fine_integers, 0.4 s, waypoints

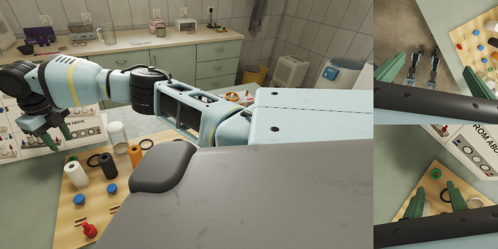R 632 -325 98, -2 0 -100, 1 -100 0, 42. L 431 -34 318, 0 0 -100, 0 -100 0, 110. Base. Head -70 40. Camera 129 -80 502, 26 -72 -64, -94 -34 0
63250,-32536,9776,31378,203,-277,4161,43086,-3398,31778,-31410,4,3,11000,0,0,0,-12213,6953

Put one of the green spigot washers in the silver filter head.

63206,-32584,2013,31382,333,-248,4161,43084,-3391,31770,-31408,3,5,11000,1,-5,-2,-12201,6956
